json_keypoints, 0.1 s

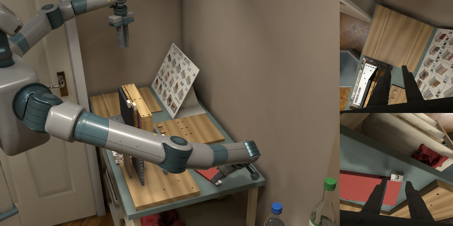R 668 -430 39, 0 57 -82, -100 1 0, 42. L 753 364 374, 0 0 -100, 99 16 0, 26. Base. Camera -294 -1380 1146, 52 69 -51, 78 -62 -4
{"right": {"points": [667.9, -498.7, 137.3, 699.4, -430.3, 38.8, 637.0, -429.9, 38.9]}, "left": {"points": [752.8, 364.1, 493.7, 775.3, 367.7, 373.7, 729.9, 360.5, 373.7]}, "base": [0.0, 0.0, 0.000]}

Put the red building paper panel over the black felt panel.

{"right": {"points": [668.4, -499.6, 118.8, 699.9, -431.2, 20.4, 637.4, -430.8, 20.5]}, "left": {"points": [752.7, 363.8, 493.7, 775.3, 367.3, 373.7, 729.9, 360.2, 373.7]}, "base": [0.1, 0.1, 0.000]}
